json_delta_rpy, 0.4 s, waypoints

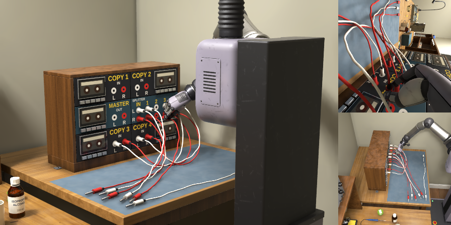R 574 -275 948, 68 0 -73, 0 100 0, 2, tips 14 30 105, 13 51 107, 6 38 52, -8 36 47. Base. Camera -802 1023 1334, 71 -68 -19, -69 -72 0

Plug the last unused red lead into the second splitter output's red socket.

{"arm": {"position": {"x": 5.0, "y": -2.2, "z": 1.2}, "rotation": {"roll": 0.0, "pitch": 0.0, "yaw": 1.5}, "grip": 0.00, "thumb": {"thumb_x": -0.3, "thumb_y": 14.4, "thumb_z": -5.2}, "index": {"index_x": 2.2, "index_y": -15.6, "index_z": -5.2}, "ring": {"ring_x": 0.0, "ring_y": 0.0, "ring_z": -0.1}}}
